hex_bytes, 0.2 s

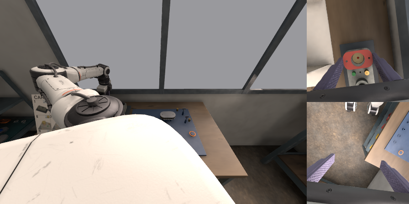R 347 163 46, 0 100 0, -34 0 94, 128. L -361 482 616, -22 98 2, 0 -2 100, 80. Base. Head 70 38. Camera 586, 0 61 79, 100 0 0

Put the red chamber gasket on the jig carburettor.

8008008008008008000007F580883E7E57E27F566A800800800800800
